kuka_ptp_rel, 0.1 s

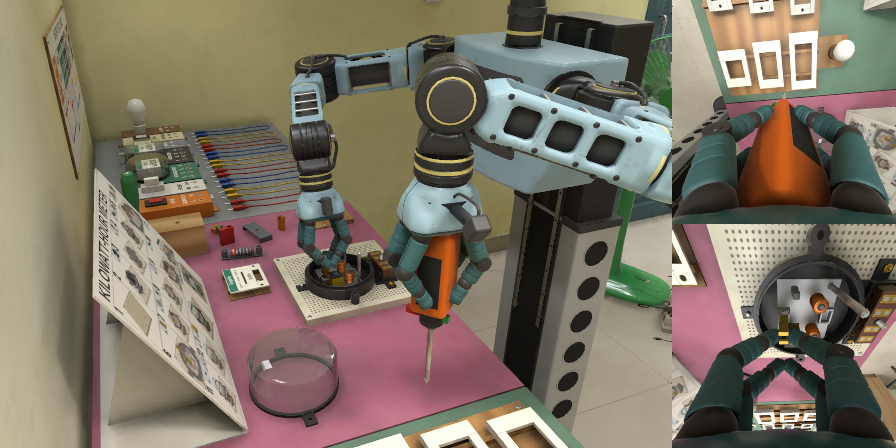R joints 83 28 -95 102 -92 70 72, 426 -1 80, -4 25 -97, -100 -2 3, 4, tips 19 -10 132, 19 10 131, -19 6 130, -19 -6 130. L joints 99 77 -80 103 -84 107 22, 432 394 258, 0 0 -100, 100 -9 0, 19, tips 19 18 130, 19 -18 130, -19 -17 130, -19 17 130. Torso joints 678. Base. Camera 718 868 612, -30 -84 -45, -94 34 -1

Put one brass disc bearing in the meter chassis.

R: PTP_REL {A1 0.13, A2 -0.86, A3 -0.24, A4 -0.71, A5 0.06, A6 0.65, A7 -0.28}
R: GRIP(0.2)
L: GRIP(4.6)
